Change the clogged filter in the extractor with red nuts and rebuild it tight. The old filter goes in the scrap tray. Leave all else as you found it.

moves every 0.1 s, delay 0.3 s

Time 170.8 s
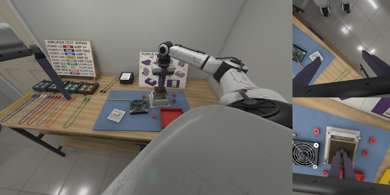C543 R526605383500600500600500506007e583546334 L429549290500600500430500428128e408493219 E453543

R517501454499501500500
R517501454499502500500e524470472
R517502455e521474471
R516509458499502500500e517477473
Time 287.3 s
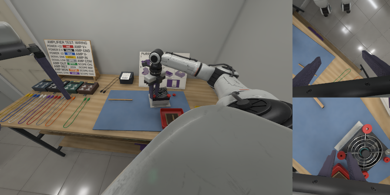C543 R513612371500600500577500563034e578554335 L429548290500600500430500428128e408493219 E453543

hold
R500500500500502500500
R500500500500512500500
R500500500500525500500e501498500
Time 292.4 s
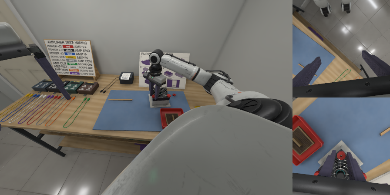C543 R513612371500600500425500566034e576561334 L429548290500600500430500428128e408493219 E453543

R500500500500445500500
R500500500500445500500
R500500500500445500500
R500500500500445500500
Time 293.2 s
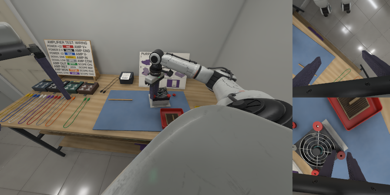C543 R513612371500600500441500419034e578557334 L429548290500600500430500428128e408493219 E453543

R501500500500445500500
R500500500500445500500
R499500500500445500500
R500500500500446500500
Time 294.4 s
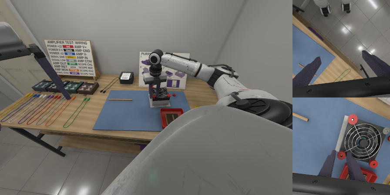C543 R513612371500600500595500530034e578554335 L429548290500600500430500428128e408493219 E453543

hold
R500500500499499500500
R500500500499500500466e502496500
R500500500
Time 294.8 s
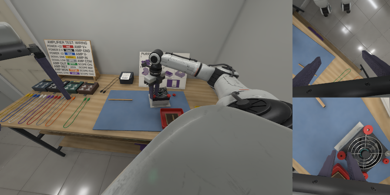C543 R513612371500600501577499564034e578554335 L429548290500600500430500428128e408493219 E453543

hold
hold
R500500500500502500500
R500500500500512500500
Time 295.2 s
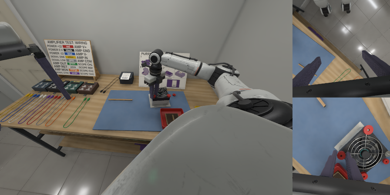C543 R513612371500600500576500564025e578553335 L429548290500600500430500428128e408493219 E453543

R500500500500525500500
R500500500500539500500
R500500500501549500500
R500500500501553500500
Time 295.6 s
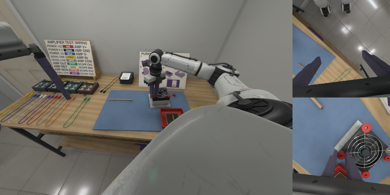C543 R513612371500600500584500554024e578553335 L429548290500600500430500428128e408493219 E453543

R500500500500555500500
R500500500500555500500
R500500500500555500500
R500500500500555500500
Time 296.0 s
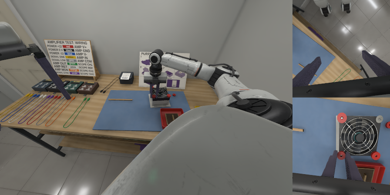C543 R513612371500600500599500483024e578554335 L429548290500600500430500428128e408493219 E453543

R500500500500555500500
R500500500500555500500
R500500500500555500500
R500500500500554500500
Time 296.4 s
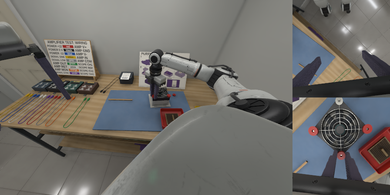C543 R513612371500600500553500415024e578555335 L429548290500600500430500428128e408493219 E453543

R500500500500554500500
R500500500500555500500
R500500500500555500500e500500500
R500500500500555500500
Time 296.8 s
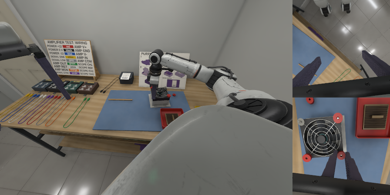C543 R513612371500600500474500404024e578556334 L429548290500600500430500428128e408493219 E453543

R500500500500555500500
R500500500500555500500
R500500500500555500500
R500500500500555500500
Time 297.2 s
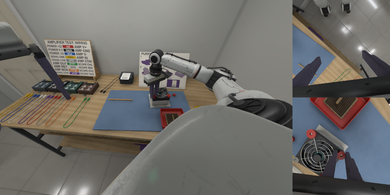C543 R513612371500600500411500455024e577557334 L429548290500600500430500428128e408493219 E453543

R500500500500555500500
R500500500500555500500
R500500500500554500500
R500500500500554500500
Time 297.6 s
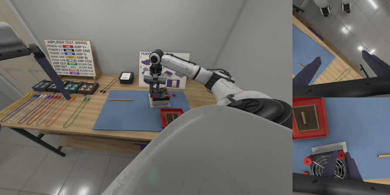C543 R513612371500600500407500536024e577559334 L429548290500600500430500428128e408493219 E453543

R500500500500553500500e499502500
R500500500500544500500
R500500500500532500500
R500500500500517500500
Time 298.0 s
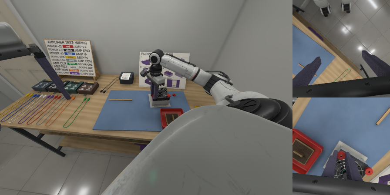C543 R513612371500600500463500593024e576561334 L429548290500600500430500428128e408493219 E453543

R500500500500506500500
hold
hold
R500500500500500500510
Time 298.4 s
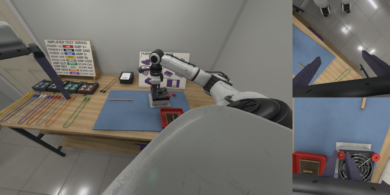C543 R513612371500600500503500600024e576562333 L429548290500600500430500428128e408493219 E453543

hold
hold
hold
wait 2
R500500500500498500500
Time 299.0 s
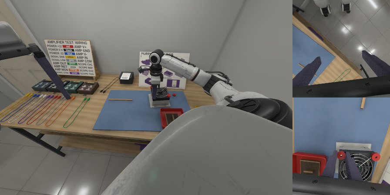C543 R513612371500600500503500600034e576562333 L429548290500600500430500428128e408493219 E453543

R500500500500487500500
R500500500500475500500
R500500500500461500500
R500500500500450500500
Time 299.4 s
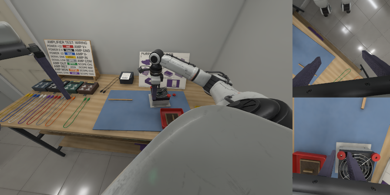C543 R513612371500600500499500600034e576562333 L429548290500600500430500428128e408493219 E453543

R500500500500446500500
R500500500500446500500
R500500500500446500500
R500500500500445500500
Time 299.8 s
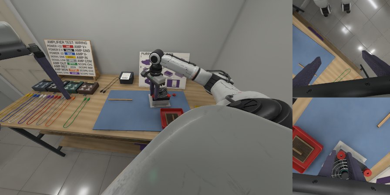C543 R513612371500600500440500580034e576560334 L429548290500600500430500428128e408493219 E453543

R500500500500445500500
R500500500500445500500
R500500500500445500500
R500500500500445500500
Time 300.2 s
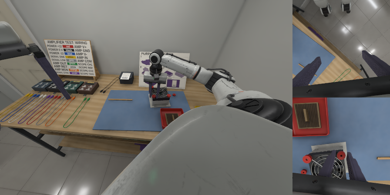C543 R513612371500600500400500499034e577558334 L429548290500600500430500428128e408493219 E453543

R500500500500446500500
R500500500500446499500
R500500500500445500500
R500500500500445500500
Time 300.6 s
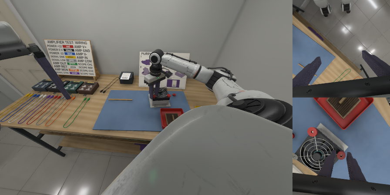C543 R513612371500600500426500433034e578557334 L429548290500600500430500428128e408493219 E453543

R501500500500445500500
R500500500500445500500
R500500500500446500500
R500500500500446500500
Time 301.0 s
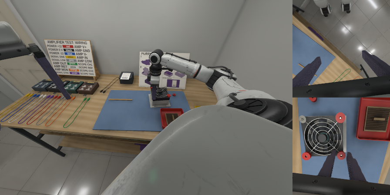C543 R513612371500600500500500400034e578556335 L429548290500600500430500428128e408493219 E453543

R500500500500445501500e501494501
R499500500500445501500
R500500500501445500500
R500500500501445500500
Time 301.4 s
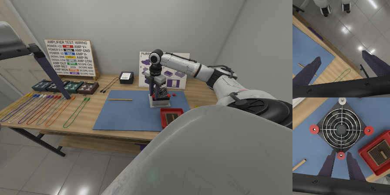C543 R513612371500600500574499433034e578555335 L429548290500600500430500428128e408493219 E453543

R500500500500445500500
R500500500499447500500
R500500500500457500500
R500500500500468500500
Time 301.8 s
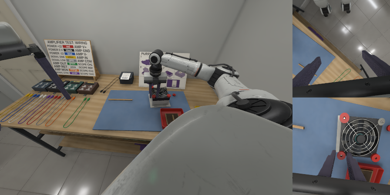C543 R513612371500600500599500510034e578554335 L429548290500600500430500428128e408493219 E453543

R500500500500483500500
R500500500500495500500
hold
R500500500500500500466
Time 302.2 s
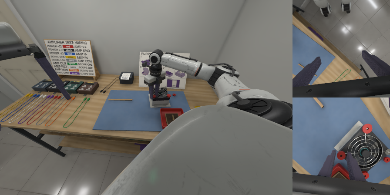C543 R513612371500600500577500563034e578553335 L429548290500600500430500428128e408493219 E453543

hold
hold
hold
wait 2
R500500500500502500500
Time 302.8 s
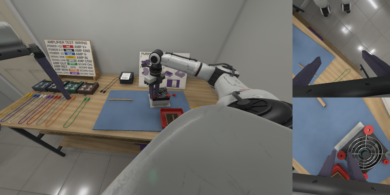C543 R513612371500600500576500565026e578553335 L429548290500600500430500428128e408493219 E453543

R500500500500512500500
R500500500500525500500
R500500500500539500500
R500500500500549500500
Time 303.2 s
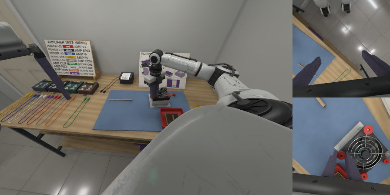C543 R513612371500600500578500562024e578553335 L429548290500600500430500428128e408493219 E453543

R500500500500553500500
R500500500500555500500
R500500500500555500500
R500500500500555500500e501499500
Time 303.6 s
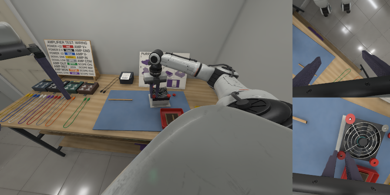C543 R513612371500600500600500504024e578554335 L429548290500600500430500428128e408493219 E453543

R500500500500555500500
R500500500500555500500
R500500500500555500500
R500500500500555500500
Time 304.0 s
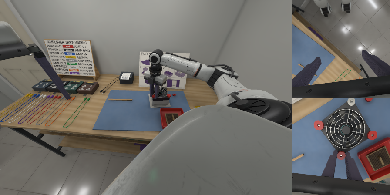C543 R513612371500600500570500429024e578555335 L429548290500600500430500428128e408493219 E453543

R500500500500554500500
R500500500500554500500
R500500500500555500500
R500500500500555500500
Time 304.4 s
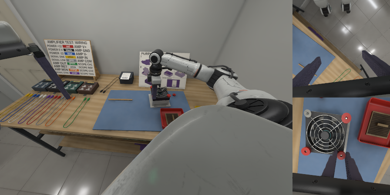C543 R513612371500600500484500401024e578556334 L429548290500600500430500428128e408492219 E453543

R500500500500555500500
R500500500500555500500
R500500500500555500500
R500500500500555500500
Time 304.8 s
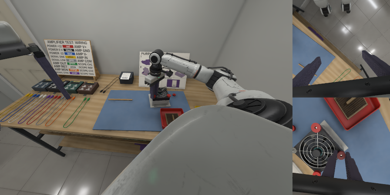C543 R513612371500600500422500437024e578557334 L429548290500600500430500428128e408492219 E453543

R500500500500555500500e499501500
R500500500500555500500
R500500500500554500500
R500500500500554500500
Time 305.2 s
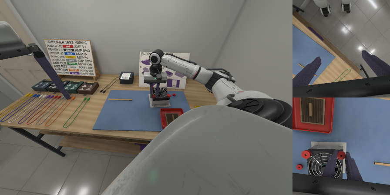C543 R513612371500600500403500526024e577559334 L429548290500600500430500428128e408492219 E453543

R500500500500555500500
R500500500500553500500
R500500500500544500500
R500500500500532500500
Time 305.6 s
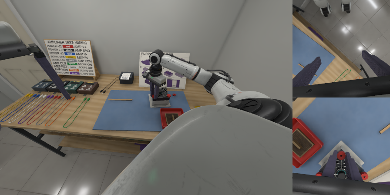C543 R513613371500600500445500583024e577560334 L429548290500600500430500428128e408493219 E453543

R500500500500517500500
R500500500500506500500
hold
hold
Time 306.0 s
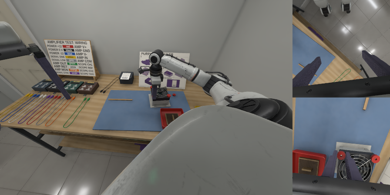C543 R513613371500600500500500600024e576562333 L429548290500600500430500428128e408493219 E453543

R500500500500500500510
hold
hold
hold
R500500500500498500500
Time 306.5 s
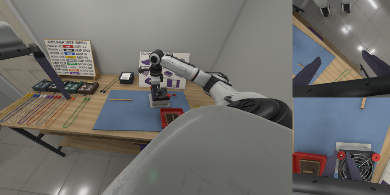C543 R513613371500600500503500600024e576563333 L429548290500600500430500428128e408493219 E453543

R500500500500488500500
R500500500500475500500
R500500500500461500500
R500500500500451500500
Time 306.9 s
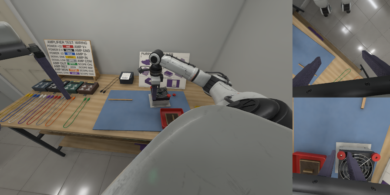C543 R513613371500600500502500600034e576562333 L429548290500600500430500428128e408493219 E453543

R500500500500446500500
R500499500500445500500
R500500500500445500500
R500500500500445500500e501493502
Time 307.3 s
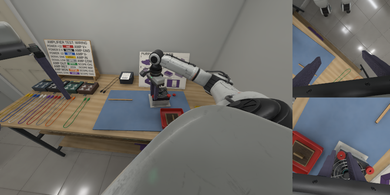C543 R513613371500600500449500586034e576561334 L429548290500600500430500428128e408493219 E453543

R500500500500445500500
R500500500500446500500
R500500500500446499500
R500500500500445499500
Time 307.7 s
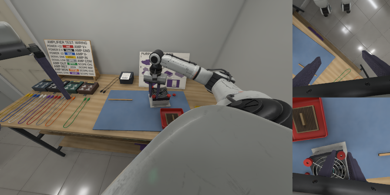C543 R513613371500600500402500520034e577558334 L429548290500600500430500428128e408493219 E453543

R500500500500445500500
R500500500500445500500
R500500500500445500500
R500500500500446500500
